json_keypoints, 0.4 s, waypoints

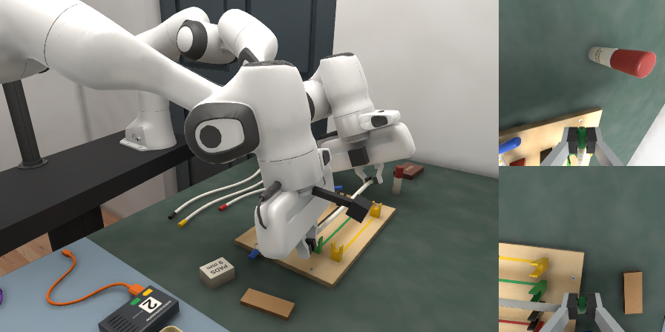R 867 -164 63, 26 0 -97, -4 -100 -1, 9. L 899 154 56, 39 -10 -91, 92 -5 40, 9. Camera 1024 -620 397, -46 80 -38, 87 49 -1
{"right": {"points": [835.8, -163.8, 179.2, 867.1, -149.2, 63.3, 866.0, -178.1, 63.0]}, "left": {"points": [851.4, 165.8, 165.7, 911.7, 152.9, 61.8, 885.5, 154.3, 50.3]}}

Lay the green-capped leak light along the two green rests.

{"right": {"points": [833.2, -163.8, 160.6, 864.5, -153.7, 44.8, 863.7, -173.6, 44.6]}, "left": {"points": [850.8, 165.4, 147.9, 907.1, 152.7, 42.2, 888.6, 153.7, 34.2]}}
